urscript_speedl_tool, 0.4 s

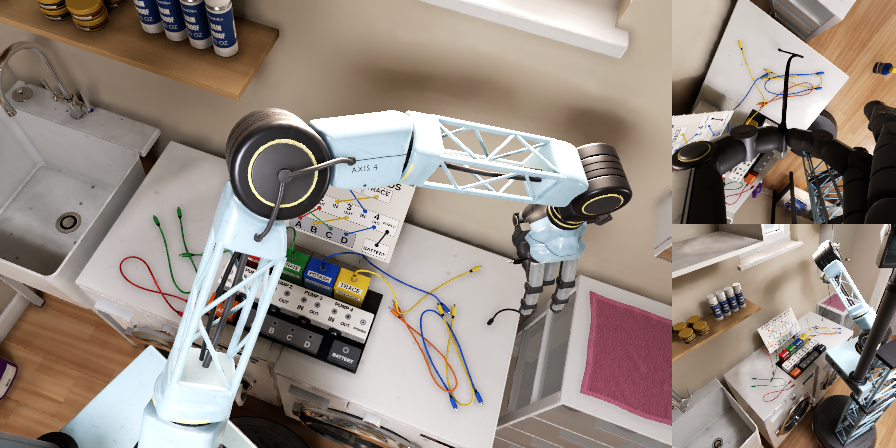R 406 880 409, 1 100 0, 16 0 -99, 3, tips 0 -15 159, 30 96 176, 0 11 161, -30 95 176. Base. Camera 1401, 4 88 48, 100 -5 0

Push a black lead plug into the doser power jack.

speedl(in_tool([-0.038, -0.009, 0.229, 0.00, 0.51, -0.12]), a=5)
rq_move(255)
set_thumb([0.000, 0.000, 0.000])
set_index([0.000, 0.000, 0.000])
set_middle([0.000, 0.000, 0.000])
set_ring([0.000, 0.000, 0.000])
set_base([0.000, 0.000, 0.000])
